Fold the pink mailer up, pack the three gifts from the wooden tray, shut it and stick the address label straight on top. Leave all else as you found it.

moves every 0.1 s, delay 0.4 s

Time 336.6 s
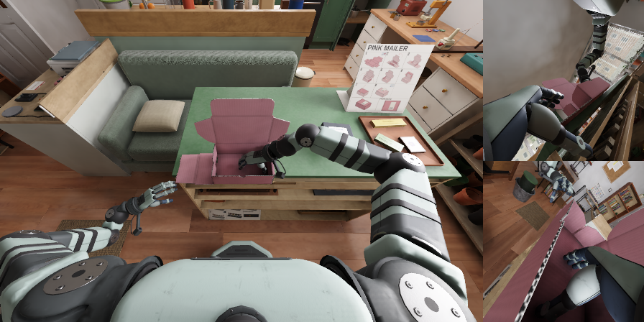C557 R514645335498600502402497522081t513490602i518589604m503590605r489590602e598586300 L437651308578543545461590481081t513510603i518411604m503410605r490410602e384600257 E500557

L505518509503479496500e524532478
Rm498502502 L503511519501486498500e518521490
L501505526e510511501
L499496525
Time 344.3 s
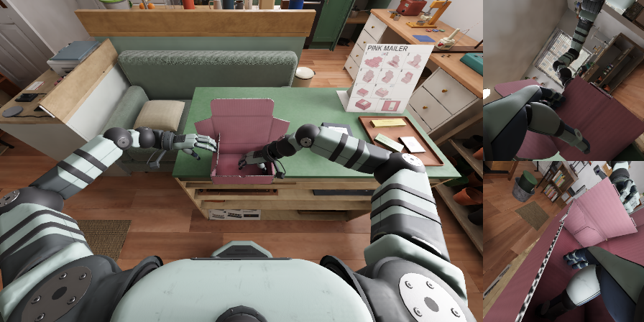C557 R514645335497600502402497522081t513491603i518589604m503590605r489590602e598586300 L472620336562578502422562499071t513503604i518420605m503420605r490419603e389588278 E500557

L508506501499500519500t500496500
L506506501500500519500t500495500
L505505501500500519500t500493500i500503500
L505506501499500519500t501483498i499509499m500504500
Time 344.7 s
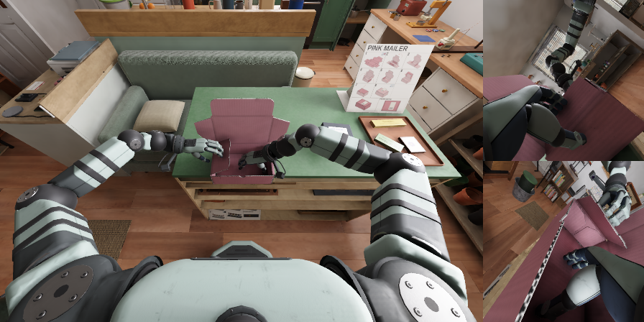C557 R514645335497600502402497522081t513491603i518589604m503590605r489590602e598586300 L478626336557582502418557499055t513496605i518428605m503428605r490431603e393591282 E500557

L504507501499500519500t501478496i499513498m500506499r500503500
L504509501500500519500t500489499i500506499m500503500r500507500
Rm498501501 L505513501500500518500t500496500i501500500m500500501
L505518501500500517500t500500501i500497501m500497501e521497517
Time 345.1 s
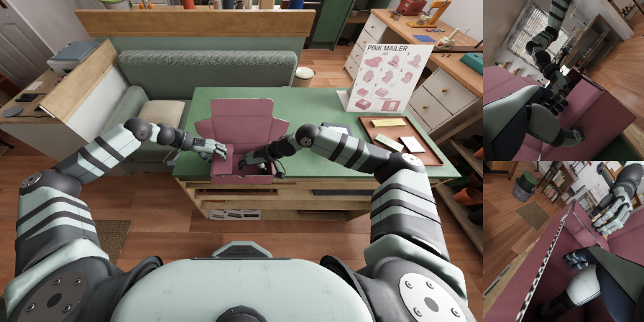C557 R514645335497600502402497522081t513491602i518589604m503590605r489590602e597586300 L480629336533594501406533499046t513491604i518432605m503432605r490432603e396585288 E500557

L504523501499500513500t500501500i500495501
L502522501499500508500
Lt501500500i500498500m500499500
L499506500
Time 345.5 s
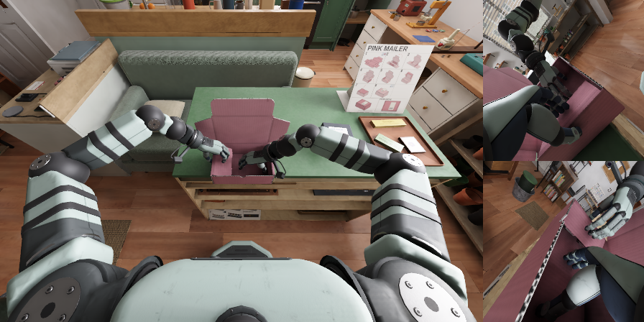C557 R514645335497600502402497522081t513491602i518589604m503590605r489590602e598586300 L481632337507600501400507498036t513486604i518440604m503436605r490437603e403579296 E500557

L499502500i500499500
Lt500499500
Lt500498500i500501500m500501500
hold
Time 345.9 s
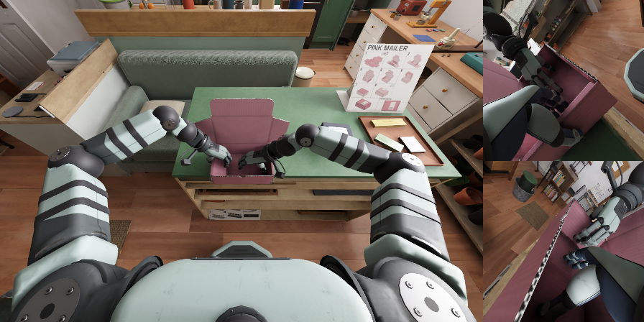C557 R514645335497600502402497522081t513491602i518589604m504590605r489590602e597586300 L481639336493600500400493498043t513490604i518435605m503434605r490438603e408580300 E500557

L499501500500500499500t500491500i500505500m500503500r500502499
L497500500500500498500
L496499500500500498500t500491499m500503499
Rm497500501 L496498501500500498500t501491498i500506499m500504499
L495498501500500497500t501490498i500507499m500505499
L494498501500500496500t501490499i500508499r500502500
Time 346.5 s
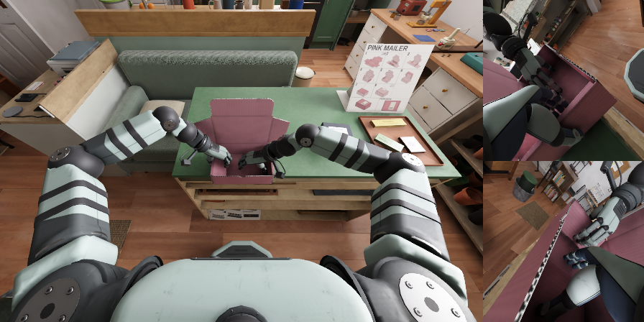C557 R514645335498600502402497522081t513492602i518589604m504590605r489590602e597586300 L481639336494600501400494498042t513490605i518435605m503434605r490438602e408580299 E500557

L494499500500500495500t501490499i500508499m500504500r500501500
L495499501500500495500t501490498i500509498m500505499
L495499501500500495500t501490498i500510498m500506499r500501500
L494499501500500494500t501489498i499510498m500506499
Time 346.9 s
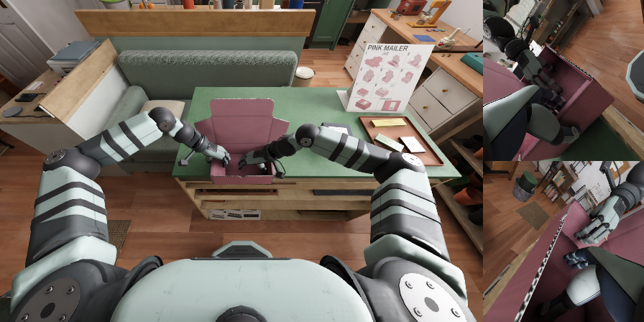C557 R514645335498600502402497522081t513491602i518589604m503590605r489590602e597586300 L479639336497600501400497498033t513484604i518438605m503438605r490439602e406580298 E500557

L494499500500500493500t501489497i499510498m500505499
L494499500500500493500t501489497i499511497m500505499r500501500
L494499500500500493500t501488497i500513497m500507499r500501500
L495499501500500494500t501488497i500514496m501508498r500502500
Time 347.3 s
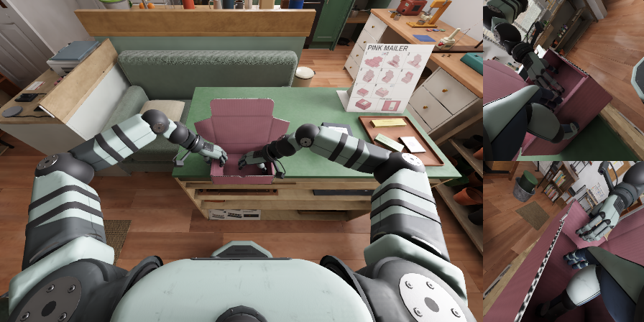C557 R514645335498600502402497522081t513491602i518589604m503590605r489590602e597586300 L478638336504600501400504498022t513477603i518443605m503442604r490440602e402582295 E500557

L496499501500500495500t501487496i500515495m501509497
Rm498499502 L497499500500500496500t501485495i499517494m501510496r500502500
L497499500t501484494i499517494r500502500
Rm498498502 L497498500500499498500t502483494i499518494m500510497
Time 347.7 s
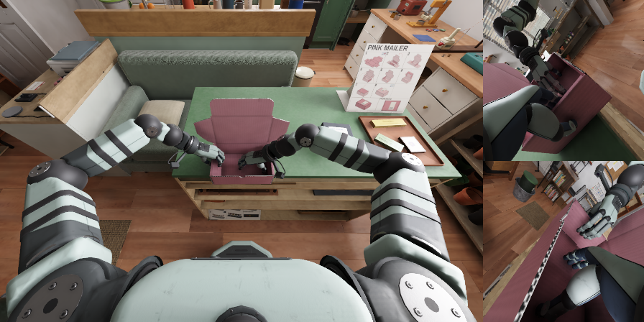C557 R514645335498600502402497522081t513491602i518589604m503590605r489590602e597586300 L476638336514599501401514499017t513473603i517444605m503443605r490442602e399583291 E500557

L497498500500499498500t502481493m500511496r500503499
Li499519493
Rm498497502 Lt502479492r500503499
hold
